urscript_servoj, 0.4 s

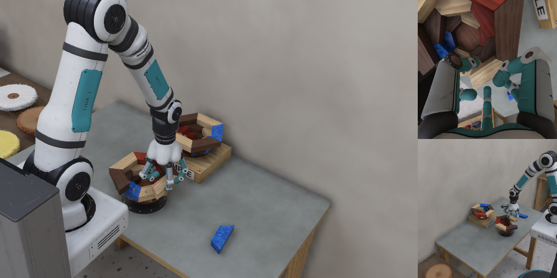R joints 3 17 134 0 29 90, 435 -18 126, 1 0 -100, -6 -100 0, 58, tips 0 -37 147, 26 -8 108, 22 30 147, -22 30 147, -25 -9 108. Torso joints 756. Base. Camera -457 -633 1048, 72 38 -58, 52 -85 8
servoj([0.0501, 0.2896, 2.3328, 0.0025, 0.5113, 1.5735])
rq_move(162)
set_thumb([0.000, -0.037, 0.147])
set_index([0.026, -0.008, 0.108])
set_middle([0.022, 0.030, 0.147])
set_ring([-0.022, 0.030, 0.147])
set_little([-0.025, -0.009, 0.108])
set_torso([0.756])
set_base([0.000, 0.000, 0.0000])

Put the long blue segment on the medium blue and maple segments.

servoj([0.1080, 0.2361, 2.3198, 0.0018, 0.5863, 1.4984])
set_thumb([0.000, -0.038, 0.147])
set_little([-0.026, -0.009, 0.109])
